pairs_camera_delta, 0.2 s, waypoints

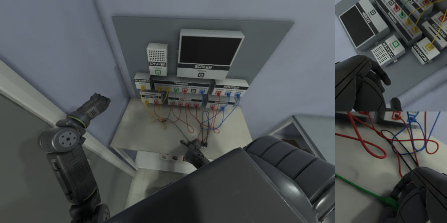R 160 223 781, -24 30 92, 81 -47 36, 9, tips 14 24 90, 14 55 92, 5 36 62, -9 34 55, -18 33 50. L -294 -50 466, -46 -58 67, -88 37 -29, 14, tips 14 -21 90, 14 -58 91, 5 -37 62, -8 -34 55, -18 -33 50. Base. Head -25 52. Camera 1602, 0 -61 -79

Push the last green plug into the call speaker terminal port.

R: position x=+0 y=+0 z=+0 grip=-6 thumb thumb_x=+0 thumb_y=+4 thumb_z=+0 index index_x=+1 index_y=-5 index_z=+0 middle middle_x=+0 middle_y=+0 middle_z=+1 ring ring_x=+0 ring_y=+0 ring_z=+0 little little_x=+1 little_y=+0 little_z=+0 | L: position x=+0 y=+0 z=+0 grip=+1 thumb thumb_x=+0 thumb_y=+0 thumb_z=+0 index index_x=+0 index_y=+0 index_z=+0 middle middle_x=+0 middle_y=+0 middle_z=+0 ring ring_x=+0 ring_y=-1 ring_z=-1 little little_x=+0 little_y=+0 little_z=+0
